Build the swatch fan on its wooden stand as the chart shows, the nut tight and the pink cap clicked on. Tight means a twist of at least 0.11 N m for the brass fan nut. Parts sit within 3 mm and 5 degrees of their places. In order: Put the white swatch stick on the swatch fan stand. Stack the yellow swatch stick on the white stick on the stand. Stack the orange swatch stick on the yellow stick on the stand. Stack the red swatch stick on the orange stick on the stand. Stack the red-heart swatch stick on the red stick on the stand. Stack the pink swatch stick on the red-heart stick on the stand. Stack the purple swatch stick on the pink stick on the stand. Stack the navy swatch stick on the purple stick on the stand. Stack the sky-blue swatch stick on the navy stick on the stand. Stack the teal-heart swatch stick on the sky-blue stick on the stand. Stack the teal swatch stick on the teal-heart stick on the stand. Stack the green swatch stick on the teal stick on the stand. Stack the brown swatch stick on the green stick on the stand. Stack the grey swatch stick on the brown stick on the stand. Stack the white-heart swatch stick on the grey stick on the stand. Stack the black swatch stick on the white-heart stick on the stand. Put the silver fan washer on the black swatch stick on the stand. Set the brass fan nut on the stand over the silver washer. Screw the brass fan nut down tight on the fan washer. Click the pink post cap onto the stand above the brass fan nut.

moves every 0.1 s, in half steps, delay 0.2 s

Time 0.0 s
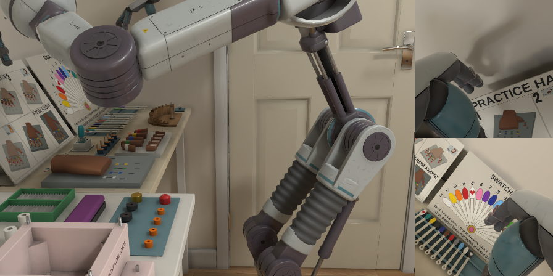C516 R436524683499600500401499485119t521486652i530630654m506630655e545393693 L356528534500600500599500516119t522514652i530370654m506370654e453524460

hold
Li499500500m500502500
Li497500500m500524498
Li495500500m500553482
Li494500499m502565454
Li495500499m503546450
Li497498499m502519466
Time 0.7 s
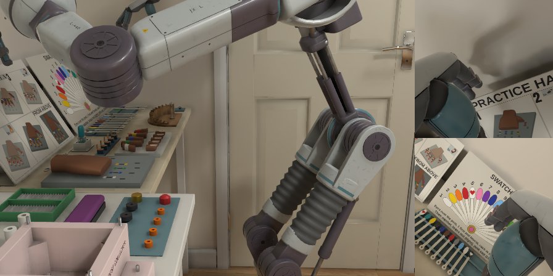C516 R436524683499600500401499485119t521486652i530630654m506630655e545393693 L356528534500600500599500516108t522514652i527370653m506400650e453524460

hold
Lm500502492
Lm500500494
hold
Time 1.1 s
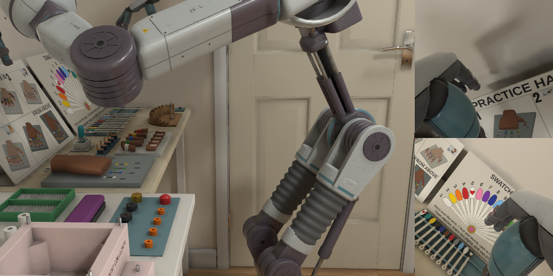C516 R436524683499600500401499485119t521486652i530630654m506630655e545393693 L356528534500600500599500516085t522514652i522371653m508446598e453524460

Re506506506
hold
Re507508507
hold
